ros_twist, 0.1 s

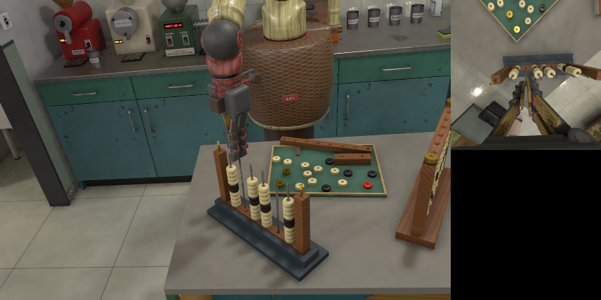R 737 -167 247, -1 0 -100, 72 69 -1, 4. Base. Camera 1549 -78 781, -83 -12 -54, -6 99 -12

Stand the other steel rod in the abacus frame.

twist: {linear: {x: -0.001, y: 0.000, z: -0.006}, angular: {x: 0.00, y: 0.00, z: 0.00}}
gripper: {position: 0.000}
cmd_vel: {linear: {x: 0.000, y: 0.000}, angular: {z: 0.00}}
